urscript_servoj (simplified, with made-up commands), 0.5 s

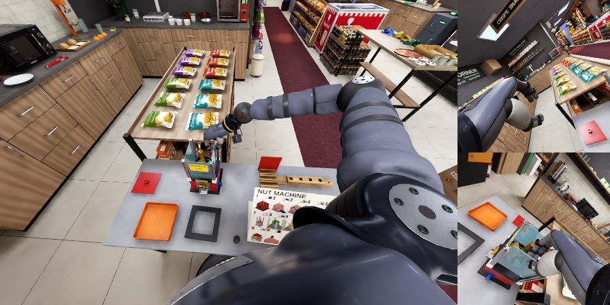R joints 88 54 -111 102 98 -28 -21, 528 -163 307, 4 7 -100, 50 86 8, 0, tips 15 38 124, 24 54 125, 6 53 126, -10 41 62, -21 40 56. L joints -45 70 64 126 98 -40 -10, 459 371 561, 52 -25 -82, -74 35 -57, 35, tips 15 -22 124, 24 -71 125, 7 -71 125, -10 -40 66, -22 -39 59. Torso joints 881. Base. Head -27 52. Camera 117 -33 826, 55 -28 -79, -45 -89 0
right: servoj([1.5415, 0.9444, -1.9362, 1.7878, 1.7178, -0.4869, -0.3598])
right: rq_move(254)
right: set_thumb([0.015, 0.038, 0.124])
right: set_index([0.024, 0.054, 0.125])
right: set_middle([0.006, 0.053, 0.126])
right: set_ring([-0.010, 0.041, 0.062])
right: set_little([-0.021, 0.040, 0.056])
left: servoj([-0.7928, 1.2210, 1.1187, 2.1923, 1.7097, -0.7052, -0.1669])
left: rq_move(163)
left: set_thumb([0.015, -0.022, 0.124])
left: set_index([0.024, -0.071, 0.125])
left: set_middle([0.007, -0.071, 0.125])
left: set_ring([-0.010, -0.040, 0.066])
left: set_little([-0.022, -0.039, 0.059])
set_torso([0.881])
set_base([0.000, 0.000, 0.0000])
set_head([-0.4646, 0.9092])

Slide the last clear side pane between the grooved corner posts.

right: servoj([1.5300, 0.9265, -1.9690, 1.7668, 1.7239, -0.4461, -0.3763])
right: rq_move(255)
right: set_thumb([0.015, 0.042, 0.123])
right: set_index([0.023, 0.053, 0.125])
right: set_middle([0.006, 0.050, 0.125])
right: set_ring([-0.010, 0.040, 0.062])
right: set_little([-0.021, 0.040, 0.057])
left: servoj([-0.7911, 1.2231, 1.1230, 2.1915, 1.7113, -0.7094, -0.1640])
left: rq_move(164)
left: set_little([-0.021, -0.039, 0.059])
set_torso([0.880])
set_base([0.000, 0.000, -0.0006])
